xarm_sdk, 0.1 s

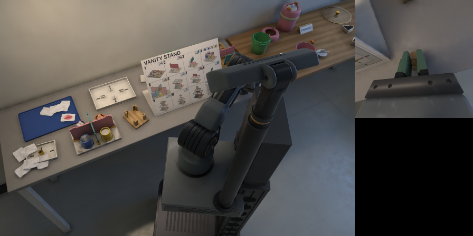R -162 -535 36, 20 -60 -78, -95 -31 0, 14. Base. Camera 105 562 1219, 3 -59 -81, -100 -8 1
arm.set_servo_cartesian([-162.0, -534.9, 36.3, 180.0, -39.0, -71.8])
arm.set_gripper_position(129)
base.move(0.0, 0.0, 0.0)

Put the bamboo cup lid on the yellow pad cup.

arm.set_servo_cartesian([-162.0, -535.0, 41.1, 179.9, -39.0, -71.8])
arm.set_gripper_position(0)
